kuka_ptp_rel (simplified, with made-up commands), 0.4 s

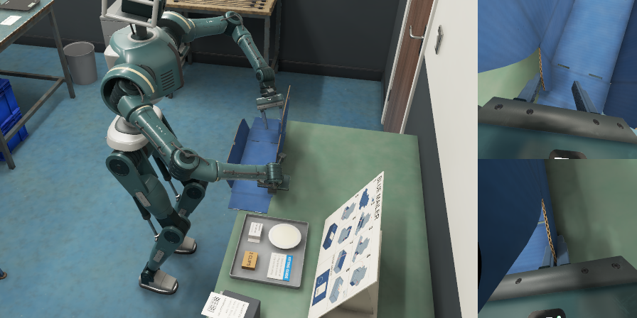R joints 61 35 -79 61 107 -65 -78, 540 -161 818, -4 56 -82, 100 4 -3, 2. L joints 75 55 -102 102 84 -33 -39, 486 164 862, 31 -51 -81, -95 -17 -25, 60. Torso joints 424. Base. Camera 710 -1486 2080, -17 74 -65, 98 22 -1

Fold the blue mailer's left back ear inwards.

R: PTP_REL {A1 0.01, A2 0.02, A3 -0.01, A4 0.08, A5 -0.03, A6 0.02, A7 0.06}
R: GRIP(0.0)
L: PTP_REL {A1 2.38, A2 -11.94, A3 -2.17, A4 9.32, A5 -29.49, A6 -22.40, A7 32.07}
L: GRIP(59.9)
